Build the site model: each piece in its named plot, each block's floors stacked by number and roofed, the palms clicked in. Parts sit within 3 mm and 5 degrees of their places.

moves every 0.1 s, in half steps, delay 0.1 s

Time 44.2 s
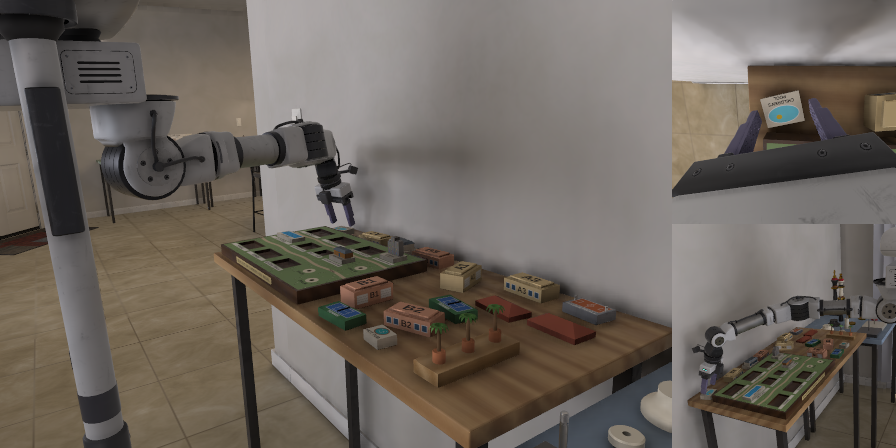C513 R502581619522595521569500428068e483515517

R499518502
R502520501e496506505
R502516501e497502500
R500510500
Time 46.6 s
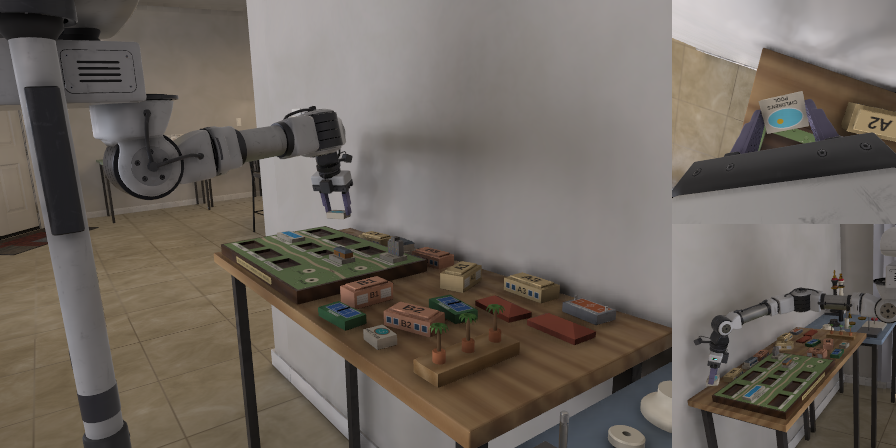C513 R499572613513595528590500457057e492509506

R478500449500424500500e536504442
R477498448500424500500
R478500446499424502500
R478502446499424502500
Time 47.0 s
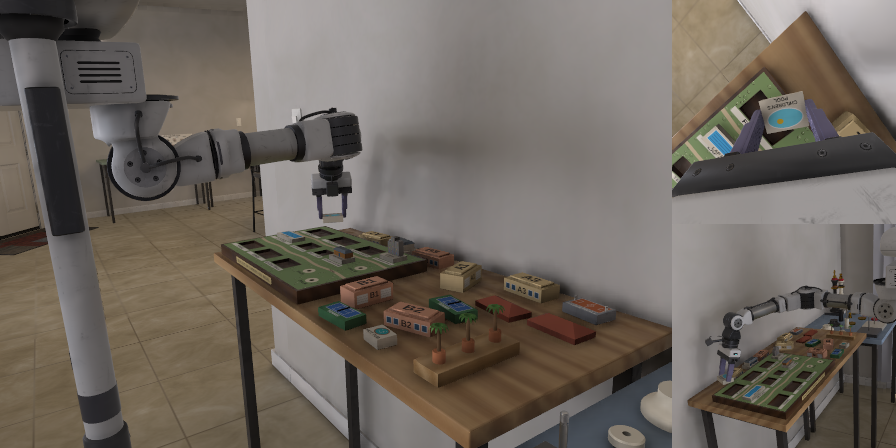C513 R494572601496595531599500514057e501511493

R477500448500424500500
R477500448500424500500e512512474
R478500446500424500500e510504480
R478502446500424500500e508506483
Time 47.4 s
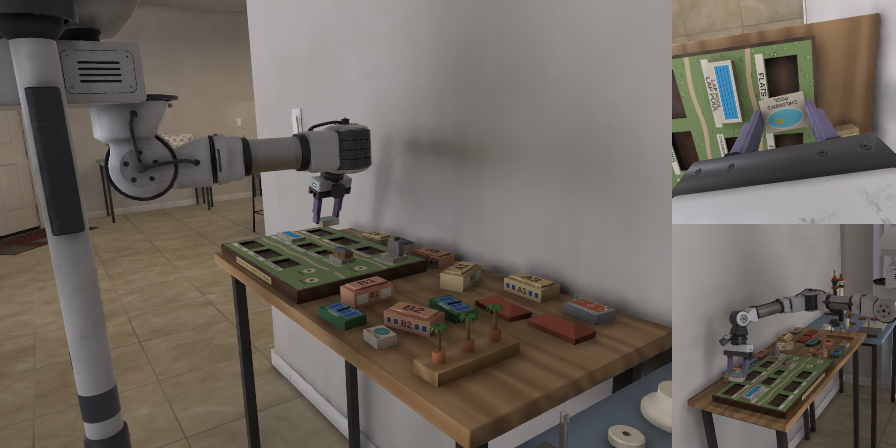C513 R489572590479595524576500565057e505516485

R479500447500424500500
R479500447499424502500
R478500446499422502500e501506498
R478500446500424500500e502496494
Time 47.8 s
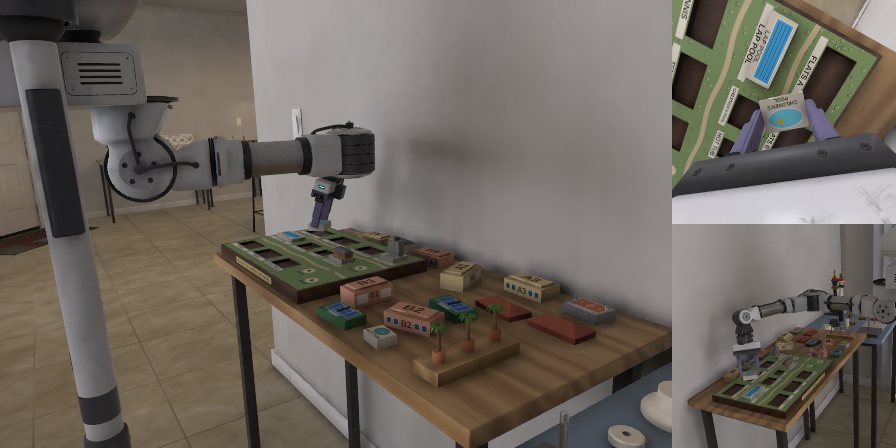C513 R484572578470595509528500596057e506518482

R479504447498426499500
R481510448498428499500
R484518458500438500500
R488520469500454500500e501506496
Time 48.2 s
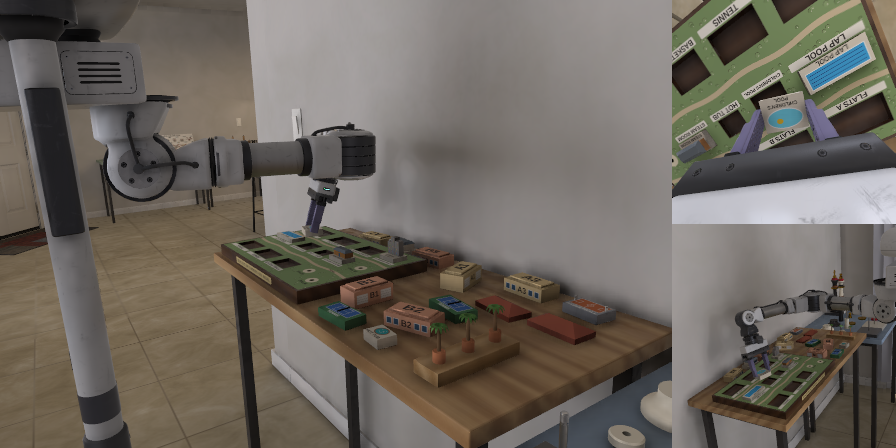C513 R480573567470595493478500598057e506519481

R493516482500474500500e500502500
R496508492500488500500e500500500
hold
hold
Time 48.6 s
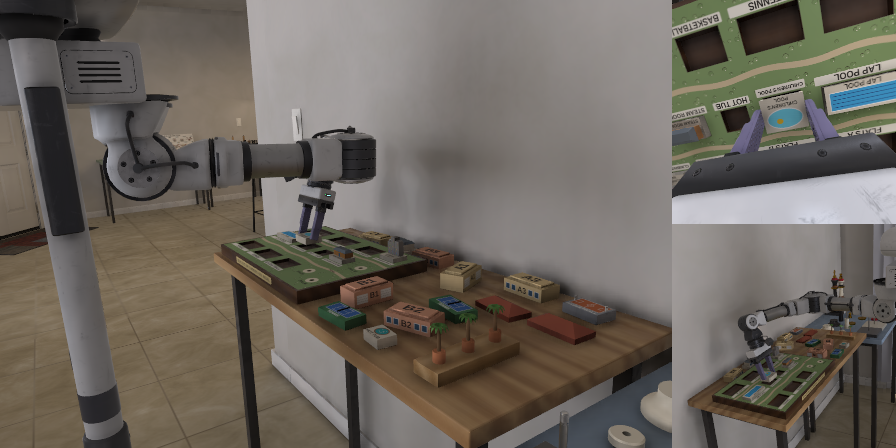C513 R478577561473595485450500587057e506520481

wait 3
R502502501
R502506501
R500510500
R500512500
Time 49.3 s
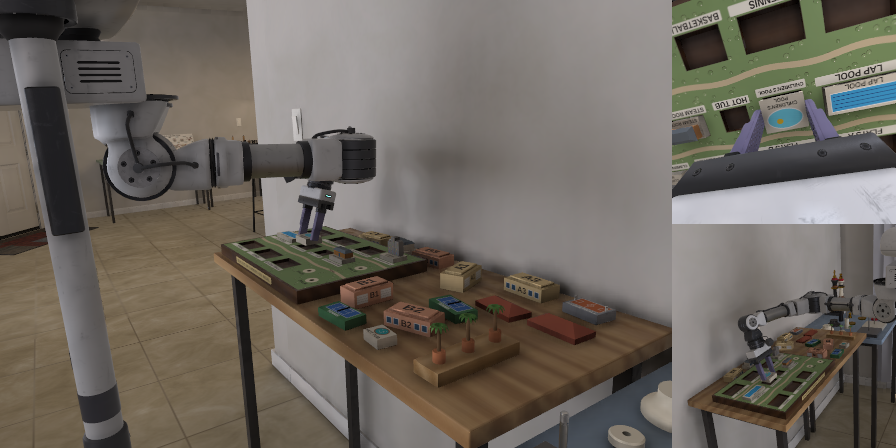C513 R478577561473595485450500587057e506520481

R500514500
R500516500
R500514500
R500510500
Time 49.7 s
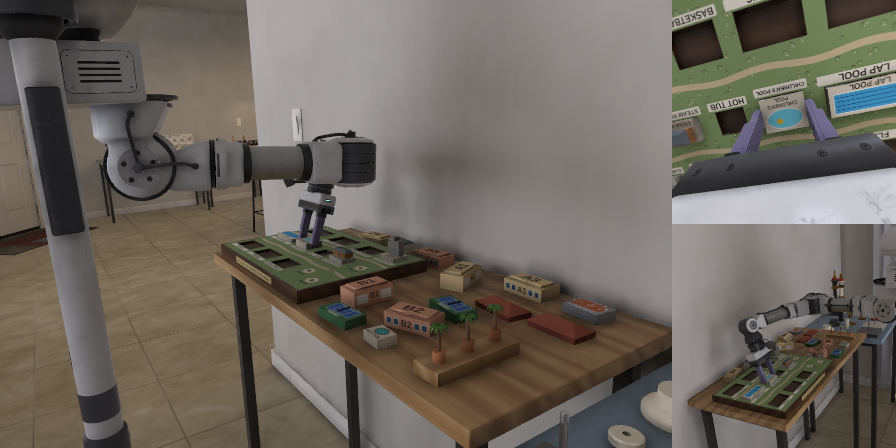C513 R478580561473595485450500587057e506522481

hold
R500502500
hold
hold
R500504500500500500510
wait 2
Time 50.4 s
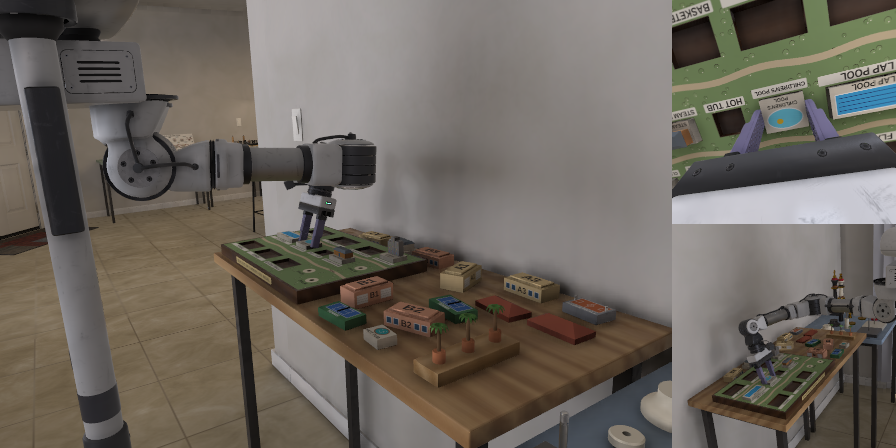C513 R478581561473595485450499587057e506523480

hold
R501496498
R501484498
R508464499502500497500
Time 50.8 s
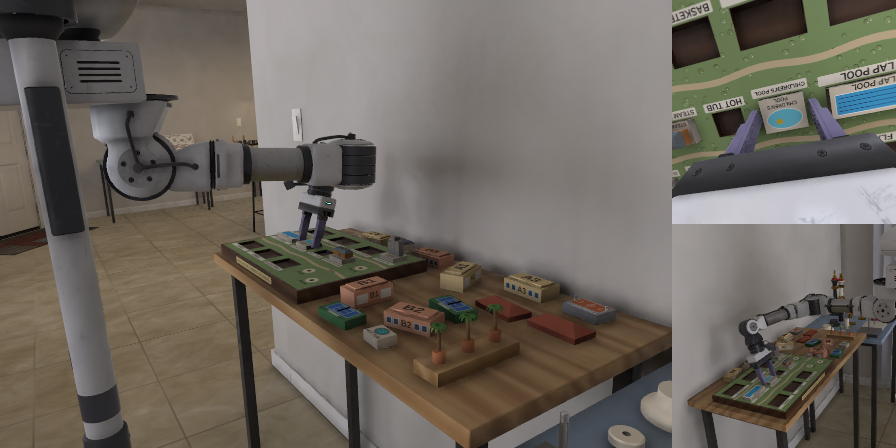C513 R478581561473595485450500587067e506523481

R522448497503500492500e506460489
R548452493507502488514
R576470492512502481500
R597488487514504475500
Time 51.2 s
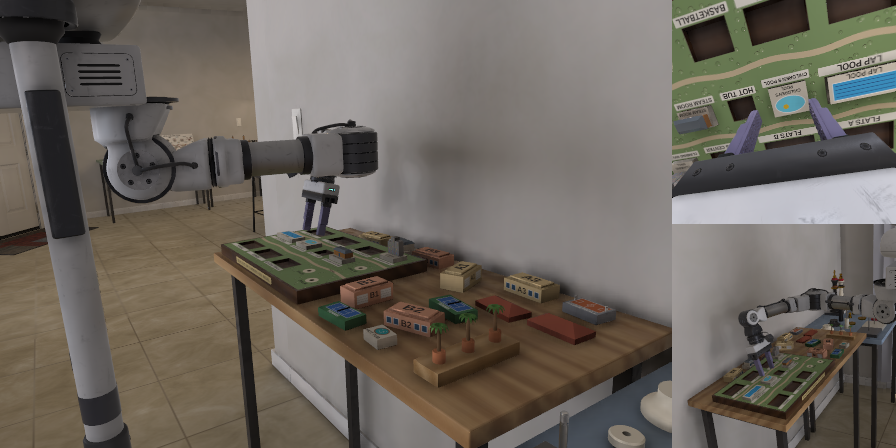C513 R482573561477596487450500587067e507516478

R606498485516504472500e511476451
R611504485516504469500
R611506485516504469500
R611512485514504471500
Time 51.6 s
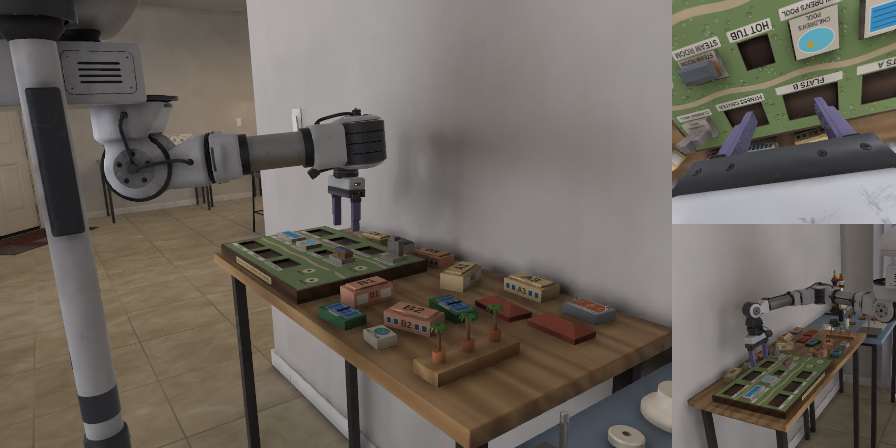C513 R506571558498600499453500588081e510512468

R611514485516504469500e505496456
R600514487514504471500e504496465
R581512488512504477500e503502470
R555510493508502486500
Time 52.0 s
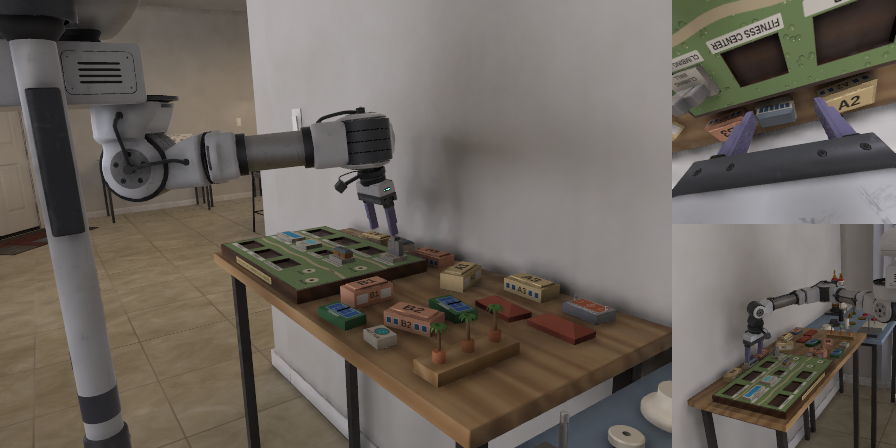C513 R530574555520597510456500590081e511511459

R528508496503500492500
R510504500
R502500501501500498500
hold
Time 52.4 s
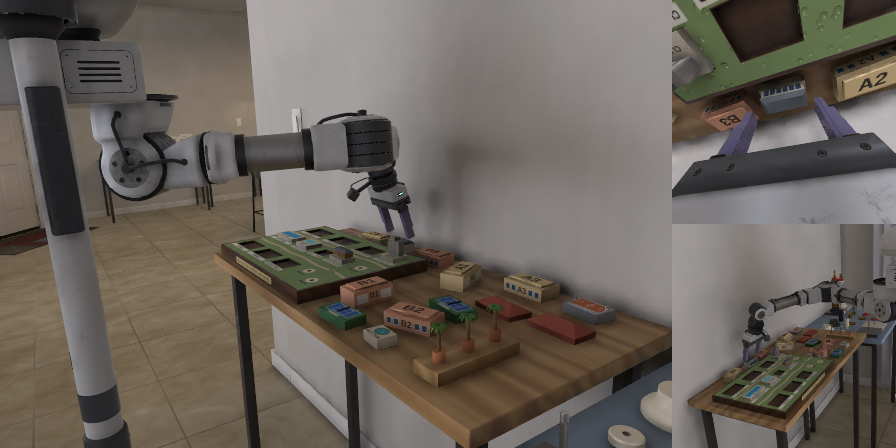C513 R538575554527595513456500590081e511512456

R500500500
hold
hold
R499504502500498500500
R500510503
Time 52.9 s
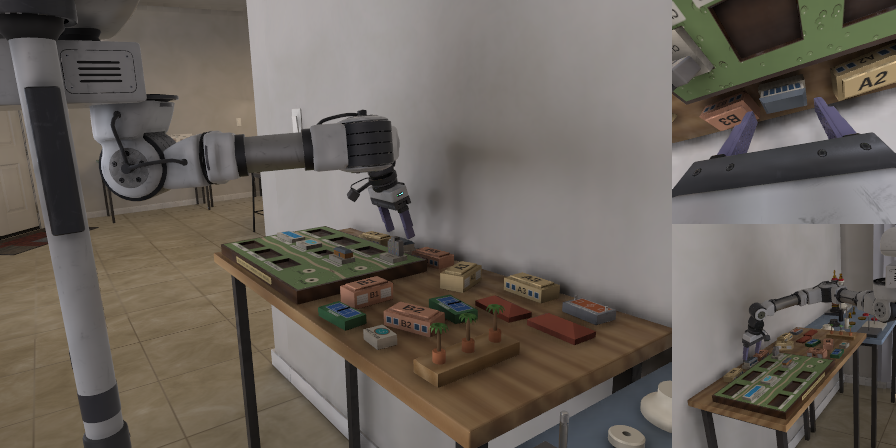C513 R538575554527595514456499590081e511512456

R500524503500498500500
R499534502
R500540500
R500538500
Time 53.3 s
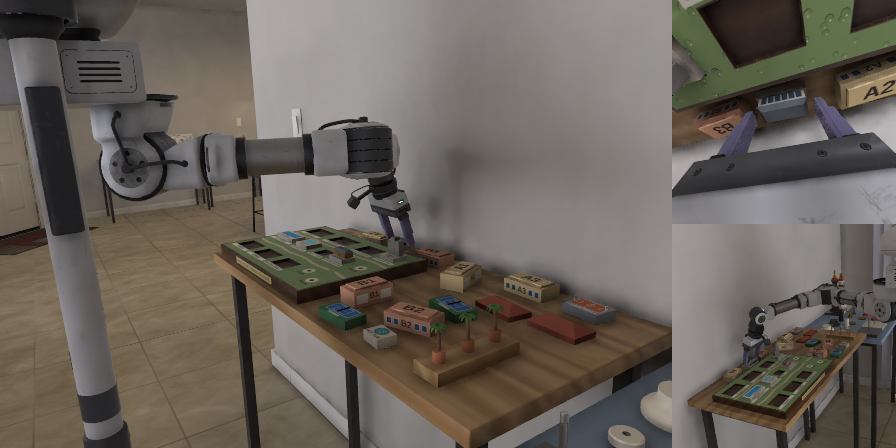C513 R538581554527595514455499589081e511515456

R500528500
R500516500
hold
hold
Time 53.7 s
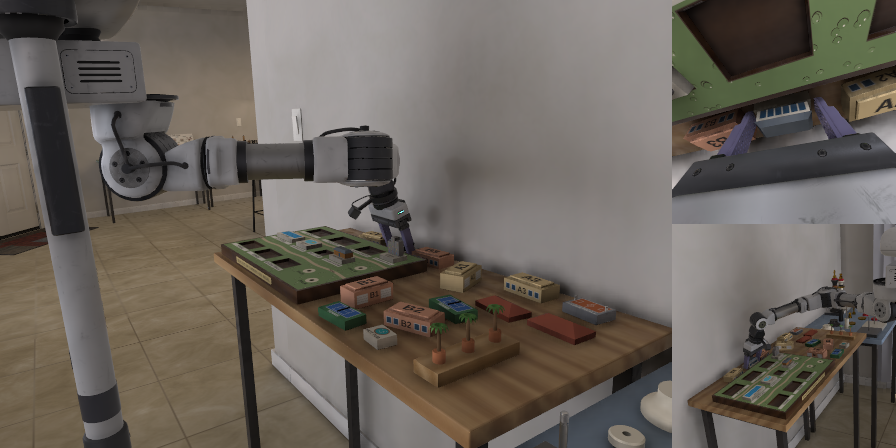C513 R538586554527595514455499589081e511519457

R498500499500500500481
hold
R500500500
hold
hold
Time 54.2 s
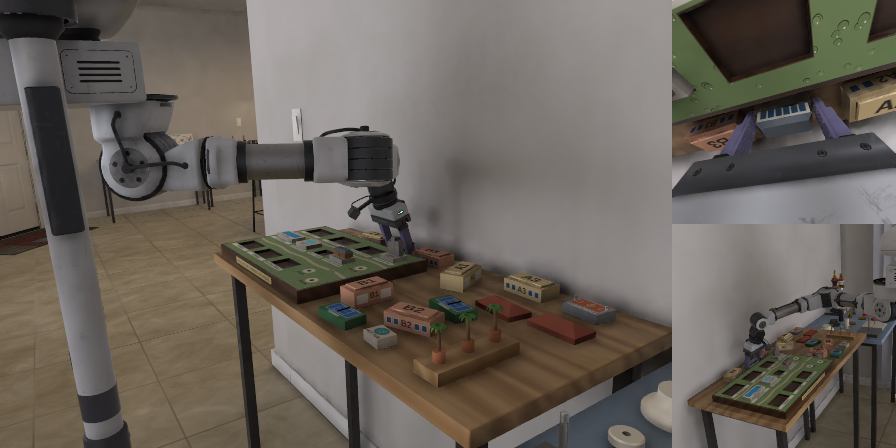C513 R538586554527595514455499589072e511519457

hold
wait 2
R500490500
R500480500500504500500e500482503
R497460498500516500500
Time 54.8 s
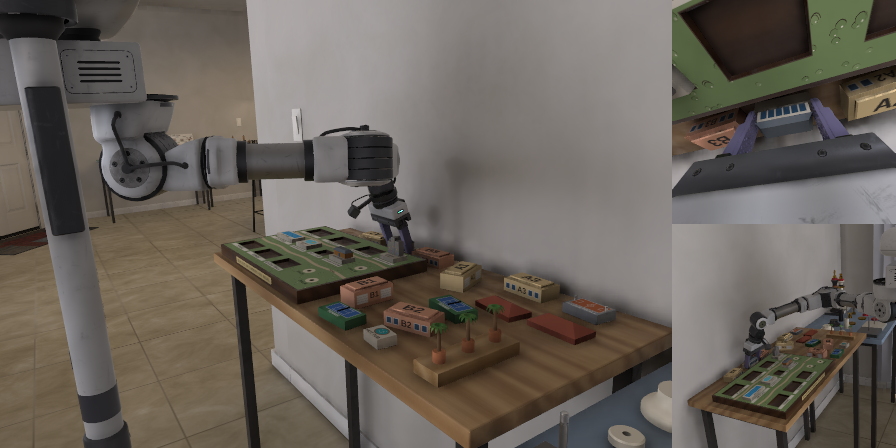C513 R538585554527595514456499590071e511519457

R494448495500530500500
R491456496500548500500
R488474493500564500500e496480535
R486488492498570499500e495488536
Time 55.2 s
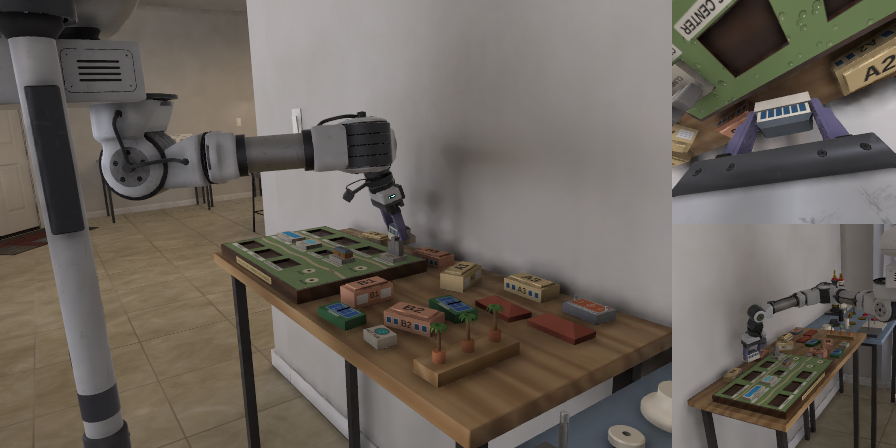C513 R536576553530595506483499598071e511513459

R486496492498572499500e494496541
R483500492500574500500e494502538
R484500491500574500500e494504535
R486500492500574500500e493506532
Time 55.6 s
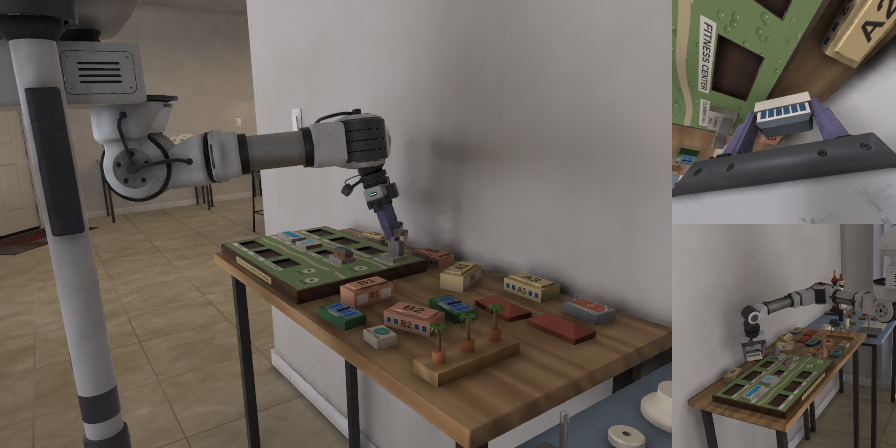C513 R533575551528595489537500593071e510512467

R485500494500574500500e493508530
R483500492500574500500e494510525
R484500491500574500500e494510521
R483500492500572500500e494502518
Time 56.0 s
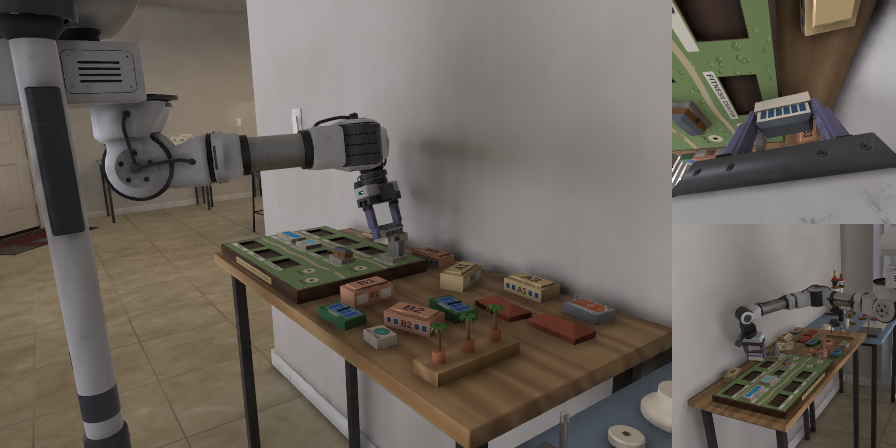C513 R529575550518595475581500559071e508514474

R485500494500572500500
R486498492500574500500
R484500491500574500500
R483500492500574500500
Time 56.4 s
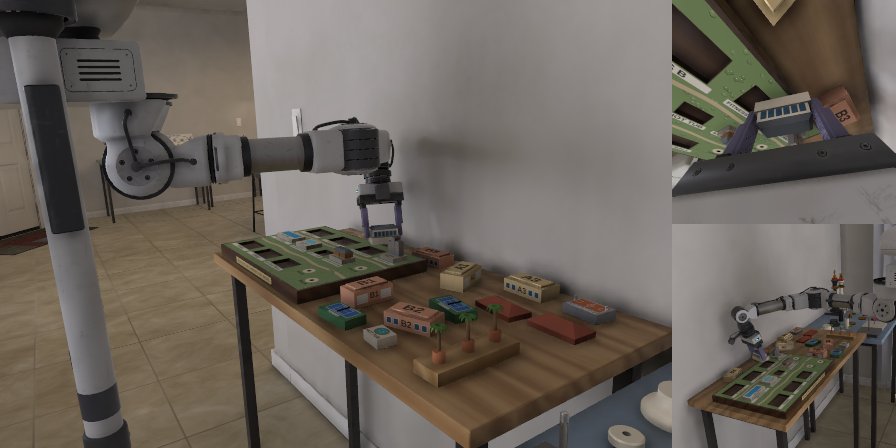C513 R526575548501595470600501507071e508516477

R485500494500574500500
R485500494500572500500
R484500491500572500500
R484500491500572500500
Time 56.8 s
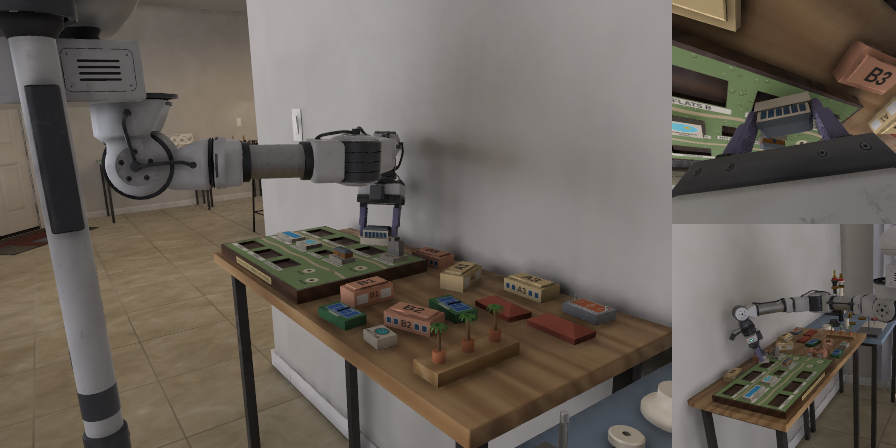C513 R522575546485595473588501453071e508520475

R485502494500570500500
R488506496500558500500
R491508496499544502500
R495506496499526502500
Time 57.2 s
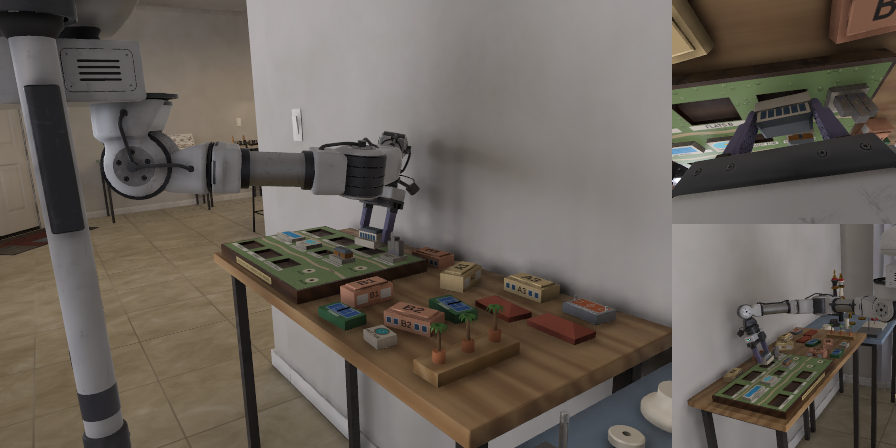C513 R519576545474595483557501418071e509525469

R498504499500510500500
hold
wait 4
R500502500
R500506500e501490496
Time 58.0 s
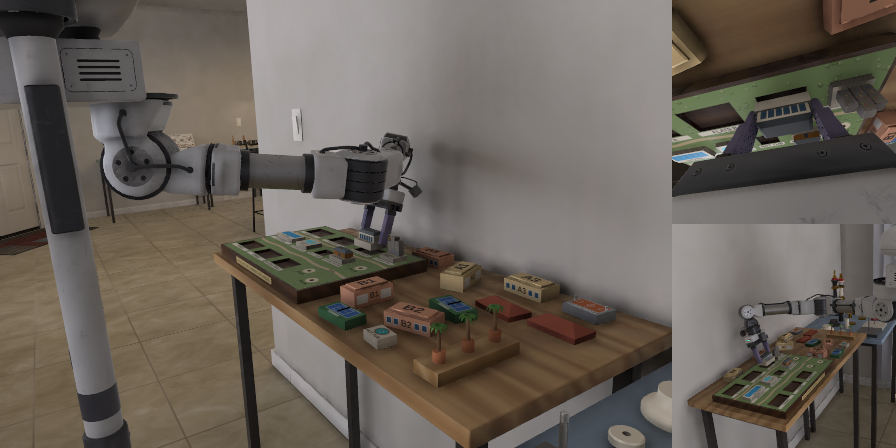C513 R519577545472595485550501413071e509527467

R498510499e502486497
R498510499e501492496
R500514500e500500497
R500516500e500502500
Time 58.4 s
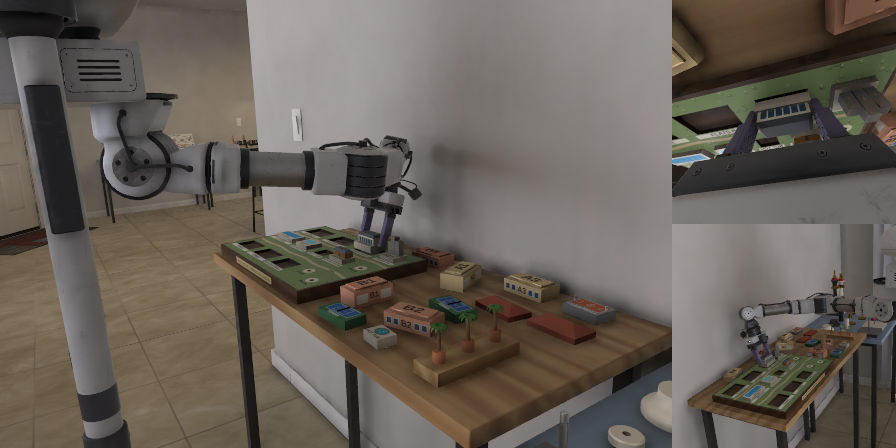C513 R519579545473595485550501413071e509525467

R500514500
R500510500
hold
hold
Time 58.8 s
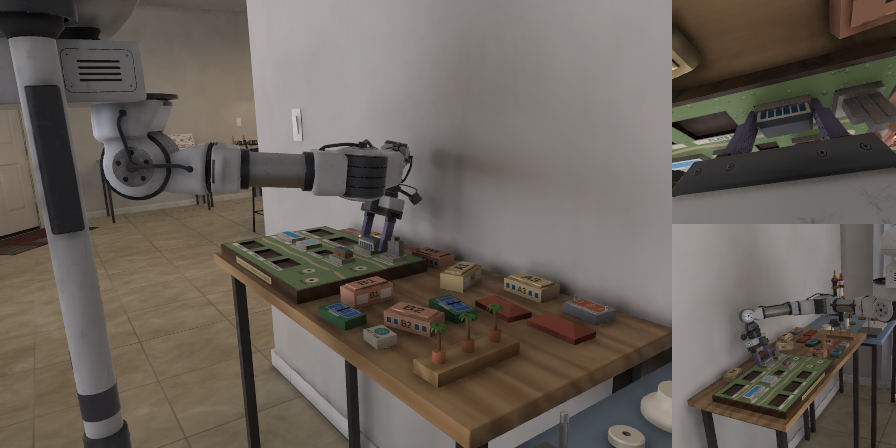C513 R519581545472595485550501413071e509526467

hold
R500504500500500500510
hold
hold
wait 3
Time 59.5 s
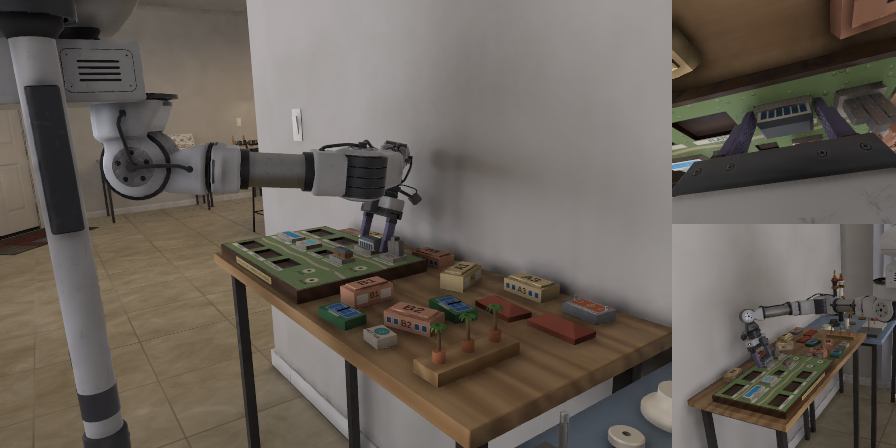C513 R519582545473595485550501413081e509526467

R501496498
R501486498
R500466500
R500444500e504452501
R501434498500500500496e504440498
